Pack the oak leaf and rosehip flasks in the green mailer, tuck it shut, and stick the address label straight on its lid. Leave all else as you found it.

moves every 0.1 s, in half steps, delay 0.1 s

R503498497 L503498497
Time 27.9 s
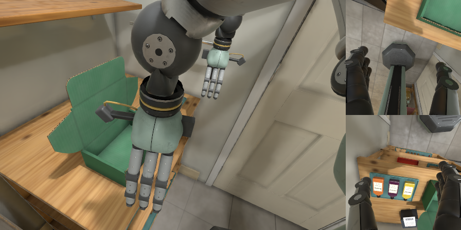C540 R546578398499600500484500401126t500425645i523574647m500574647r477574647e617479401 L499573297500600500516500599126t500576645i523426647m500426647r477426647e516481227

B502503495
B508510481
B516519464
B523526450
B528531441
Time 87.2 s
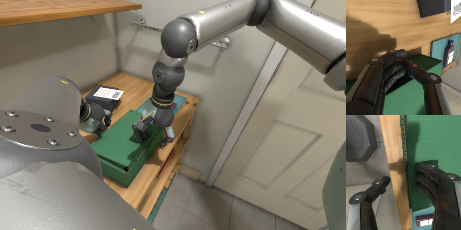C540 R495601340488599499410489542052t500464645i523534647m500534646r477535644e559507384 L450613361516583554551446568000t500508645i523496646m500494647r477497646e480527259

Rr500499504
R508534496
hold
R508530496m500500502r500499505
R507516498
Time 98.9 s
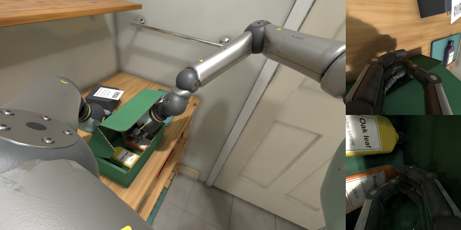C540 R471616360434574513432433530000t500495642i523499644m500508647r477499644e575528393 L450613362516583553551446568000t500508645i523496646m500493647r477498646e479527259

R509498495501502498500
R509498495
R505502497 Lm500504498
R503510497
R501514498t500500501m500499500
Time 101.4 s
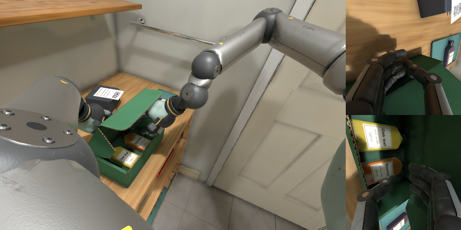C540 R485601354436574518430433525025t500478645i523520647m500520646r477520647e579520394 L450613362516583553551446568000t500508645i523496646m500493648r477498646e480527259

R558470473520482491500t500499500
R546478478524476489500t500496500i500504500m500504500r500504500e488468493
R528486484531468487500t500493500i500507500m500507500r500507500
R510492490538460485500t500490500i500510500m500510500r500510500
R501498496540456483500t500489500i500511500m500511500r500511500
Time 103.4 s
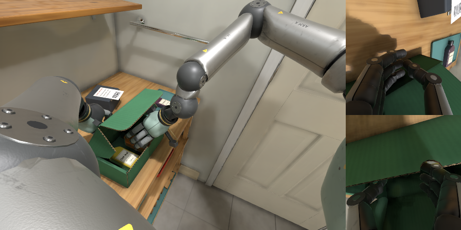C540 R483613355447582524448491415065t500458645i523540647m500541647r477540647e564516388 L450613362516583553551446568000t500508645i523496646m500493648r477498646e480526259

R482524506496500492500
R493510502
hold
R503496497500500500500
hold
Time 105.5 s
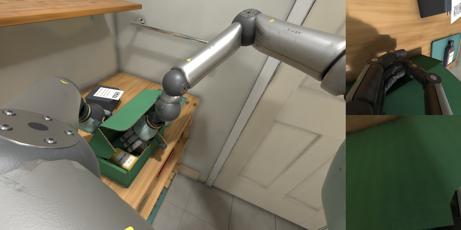C540 R476623358451585520448490415058t500462645i523537647m500537647r477531647e560522386 L450613362516583553551446568000t500508645i523496646m500493648r477498646e480527259

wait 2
Lt500498499
hold
Rt500504500i500498500m500498500r500498500
Rt500509498i500495499m500495499r500496499
Rt500514497i500493499m500493499r500494499
Ri500491499m500492499r500494499
Rt500512498i500490499m500490499r500493499
Rm500489498
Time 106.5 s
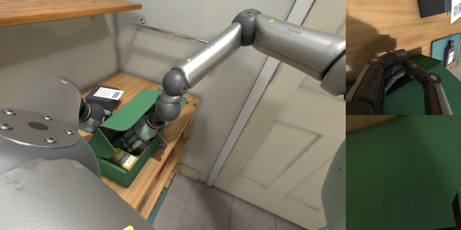C540 R476623358451585520448490415054t500465644i523536646m500537647r477527646e560522386 L450613362516583553551446568000t500508645i523496646m500493648r477498646e480527259

Rt500512498r500492498
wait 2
R500502503
R496500505
R493500505
R492500504t500509499i500496500m500492499r500495499
R495500503t500503500i500499500m500497500r500498500
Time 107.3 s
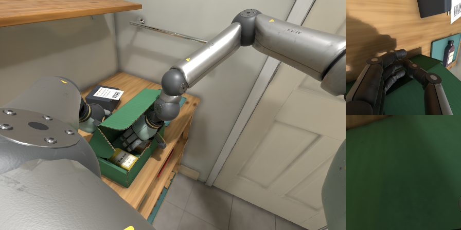C540 R475623359451585520448490415054t500465645i523533646m500536647r477527646e559522386 L450613362516583553551446568000t500508645i523496646m500493648r477498646e480526259

Rt500500499i500501500m500501500r500501500
Rt500500499i500502500
Rt500500499m500501500r500502500
Rt500499500i500502500m500501500r500502500
Rt500497500i500504500m500503500r500505500
Rt500493501i500509501m500507500r500511501
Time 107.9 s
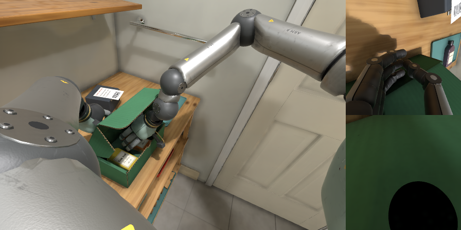C540 R475623359451585521448491415058t500463644i523535645m500539647r477528646e559522386 L450613362516583553551446568000t500508645i523496646m500493648r477498646e480526259

Rt500495500i500510501m500506500r500515500
Rt500497500i500510501m500503500r500510500
Rt500499500i500508501m500499500
Ri500507501m500498500r500501500
Ri500506501m500497500
hold
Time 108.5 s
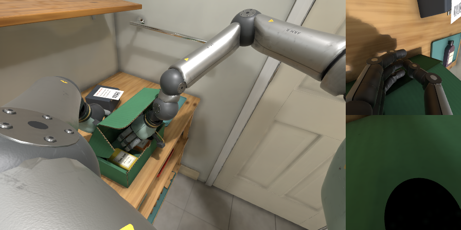C540 R475623360451585521448491415068t500458645i523543647m500543647r477541646e559522386 L450613362516583553551446568000t500508645i523496646m500493648r477498646e480526259

hold
R510488490
R520474485502500501500
R523466485502500504500i500502500e509482505
R521468484502500504500t500501500m500499500r500499500e504478501
R505480468500502503500i500497499e485492490
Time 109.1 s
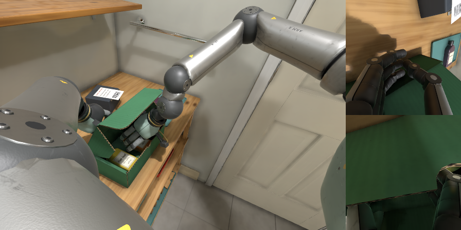C540 R478619357450584521448491415066t500458645i523547647m500541647r477541647e561519387 L450613362517583553551446568000t500508645i523496646m500493648r477498646e480526259

R486492450496502502500e471504482
R478500441493500502500i500496500e459508477
R477500443495500503500i500499500
R478498441493500505500i500496500
R480500445493500502500
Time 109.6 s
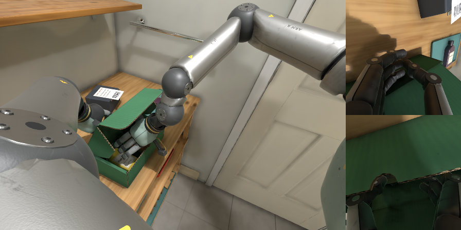C540 R475617345448583519448486416065t500458645i523543647m500541647r477541647e554519383 L450613362516583553551446568000t500508645i523496646m500493648r477498646e480526259

R481512469
R482524493498500499500
R483528505497500497500
R485528509
R491516505i500498500e491506495
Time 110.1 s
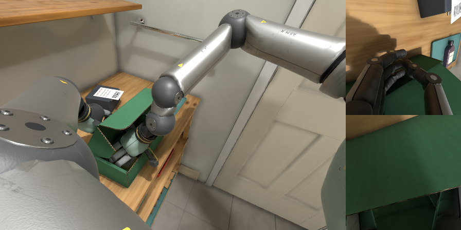C540 R469621339448584515448483417065t500458645i523542646m500541647r477541647e548523379 L450613362516583553551446568000t500508645i523496646m500493648r477498646e480526259

Re495502496
Rt500503500i500497500m500499500r500496500
Rt500507500i500494500r500493500
Rt500505500i500491500r500490500
Rt500505500i500500501r500495500
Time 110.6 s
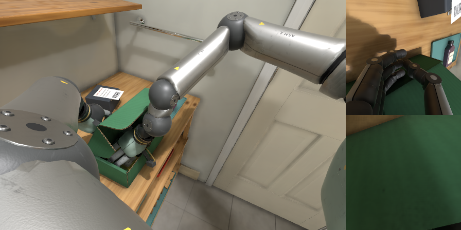C540 R468623340449584515448483417064t500461645i523539646m500543647r477538647e548524378 L450613362516583553551446568000t500508645i523496646m500493648r477498646e480527259

Rt500505500i500502500r500495500
R503500497r500496500
Rt500505500r500499500
Ri500497499m500497500r500498499
Rt500508499i500493500m500495500r500495499
Rt500512497i500492499m500493499r500492498
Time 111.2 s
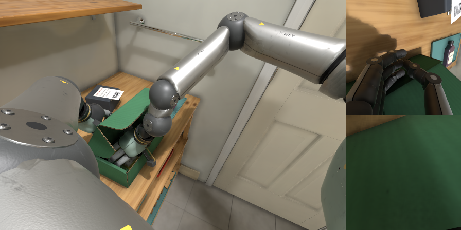C540 R468623340449584515448483417057t500466645i523537646m500541647r477533647e548524378 L450613362516583553551446568000t500508645i523496646m500493648r477498646e480526259

hold
Rt500513497i500492499m500493499r500490498
Rm500494500
hold
Ri500493499
R498498499
R494498501
R492496501500500500500t500507499i500497500m500497500r500495500
Rt500499500i500499500m500499500r500501500
Ri500501500m500501500
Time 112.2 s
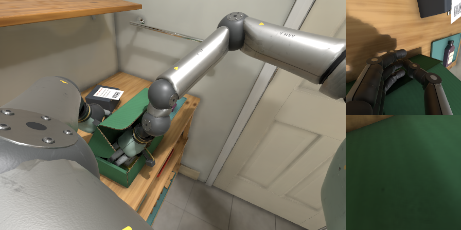C540 R467623340449585515448483417055t500467645i523536646m500539647r477532647e548524378 L450613362516583553551446568000t500508645i523496646m500493648r477498646e480526259

R501498498t500499500
Ri500501500m500501500r500502500
Rt500499500i500501500m500502500r500502500
Rt500495500i500505500m500505500r500506500
R501498498t500492500r500506500
Rt500491500i500503500m500502500
Rt500492500
